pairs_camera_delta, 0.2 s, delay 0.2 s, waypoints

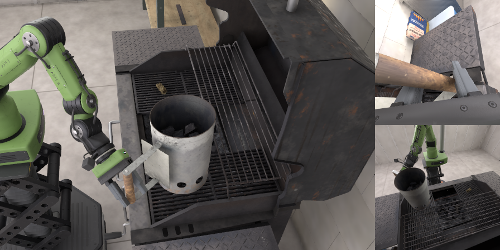R -143 189 1051, 59 81 -6, -79 59 16, 52. Camera 1888, 3 -69 -72

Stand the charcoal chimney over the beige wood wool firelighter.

position x=+1 y=-6 z=+3 rotation rx=+2.5 ry=+0.8 rz=-2.0 grip=-6
